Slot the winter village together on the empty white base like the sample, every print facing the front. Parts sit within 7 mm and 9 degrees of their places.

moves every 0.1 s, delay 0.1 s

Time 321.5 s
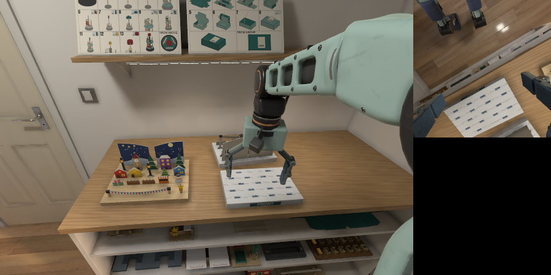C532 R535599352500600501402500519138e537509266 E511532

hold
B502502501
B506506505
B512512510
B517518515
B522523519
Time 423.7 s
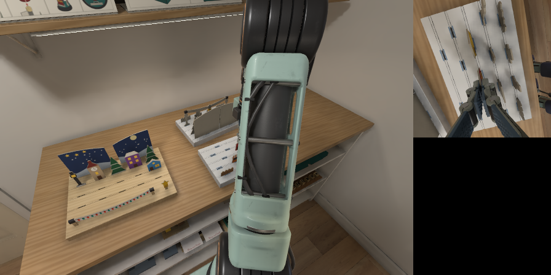C542 R537636393500600500546500411002e523519320 E473543

R500511500
R500512500
R500510500
R500505500
hold
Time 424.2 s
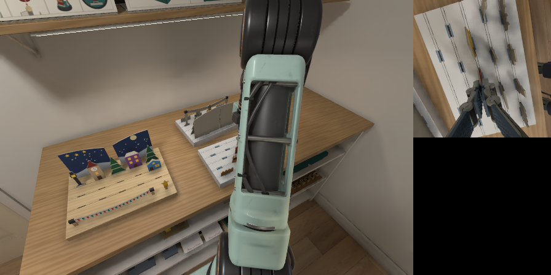C542 R537641393500600500546500411002e523520322 E473543

hold
R500501500500500500512
hold
hold
hold
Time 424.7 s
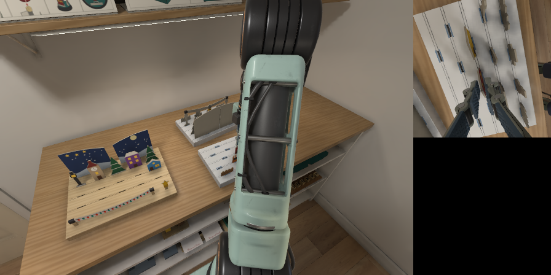C542 R537641393500600500546500411018e523521322 E473543

hold
hold
R500497500
R500492500
R500484500
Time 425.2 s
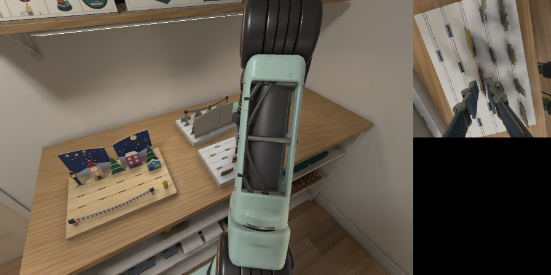C542 R537640393500600500546500411018e523520321 E473543

R500476500
R496476499
R488482496
R477489494
R467495492
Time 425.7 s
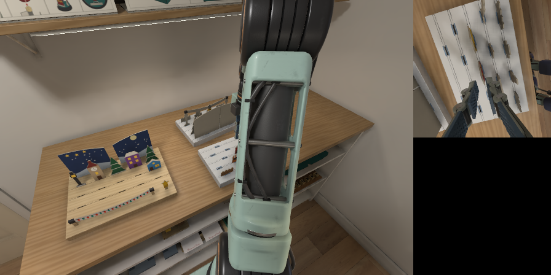C542 R531629391500600501546500411018e521516315 E473543

R458500490
R451501489
R447501487
R445501486
R446501487500501501500
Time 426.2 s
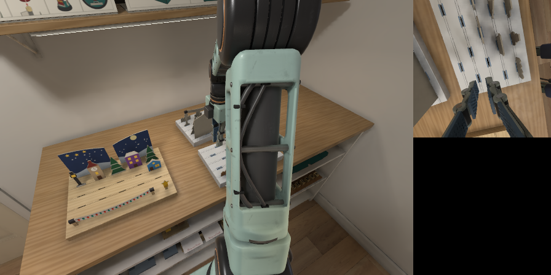C542 R505630385501600501546500411018e513514310 E473543

R445501487e481499494
R446501487
R446501487
R446501487
R446501487
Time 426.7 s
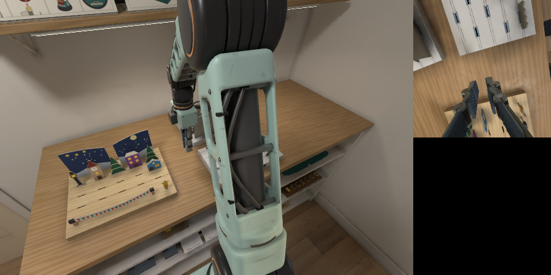C542 R476630378500600501545501411018e503514308 E473543

R447501487
R450501488
R455502490
R463504491
R475507494
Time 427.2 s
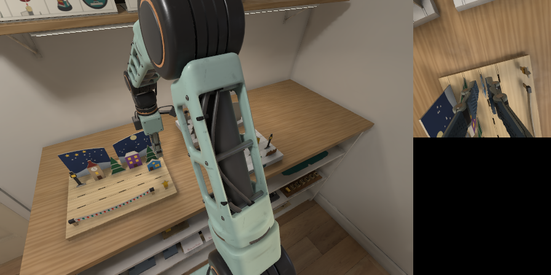C542 R452631372500600501545501411018e495516309 E473543

R486509497
R495508499
hold
hold
R500500500
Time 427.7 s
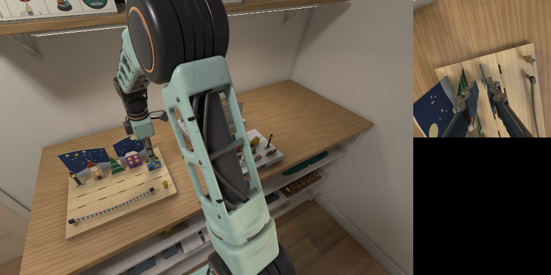C542 R447634371499600501545501411018e492518311 E473543

hold
R500502499
R501506499
R501511499
R501516500
R500516501
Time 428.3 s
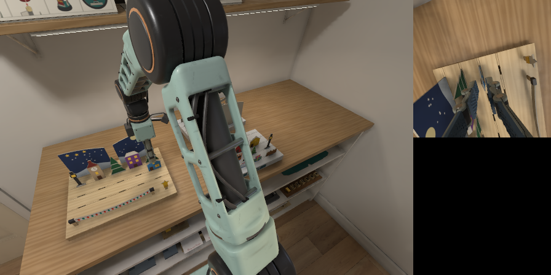C542 R447638371499600500545501411018e491519312 E473543

R500513500
R500508500
R500504499
R500502500
hold
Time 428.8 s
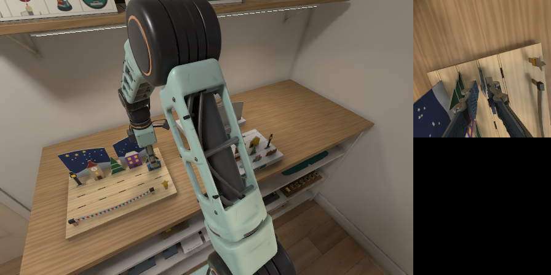C542 R447643371499600500545501411018e490520314 E473543

R500500500500501500482
R500500500
hold
hold
hold
